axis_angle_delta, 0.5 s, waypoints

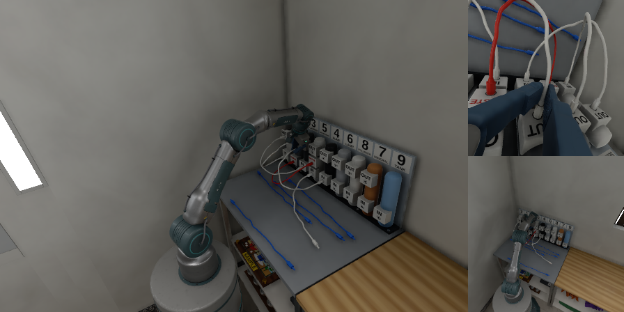R 693 252 190, 11 40 -91, 2 91 41, 7. Base. Camera -56 -765 867, 33 82 -48, 89 -43 -13

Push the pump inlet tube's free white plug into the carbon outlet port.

position: -0.2 -0.2 0.6; rotation: -0.31 0.95 0.03 0.1; gripper: 2.1
base: 0.0 0.0 0.0
